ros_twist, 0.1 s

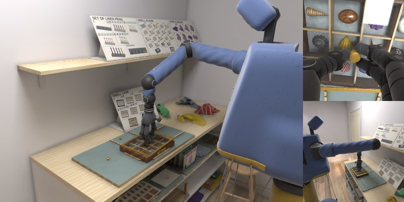R 654 -79 87, 0 -4 -100, 7 100 -4, 9, tips 0 -17 176, 15 13 178, -15 15 178. Base. Camera -80 1105 772, 50 -81 -30, -85 -53 3

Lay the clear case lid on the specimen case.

twist: {linear: {x: 0.000, y: -0.007, z: 0.022}, angular: {x: 0.13, y: -0.02, z: -0.09}}
gripper: {position: 0.000}
thumb: {thumb_x: 0.000, thumb_y: 0.000, thumb_z: 0.000}
index: {index_x: 0.000, index_y: 0.000, index_z: 0.000}
middle: {middle_x: 0.000, middle_y: 0.000, middle_z: 0.000}
cmd_vel: {linear: {x: 0.000, y: 0.000}, angular: {z: 0.00}}
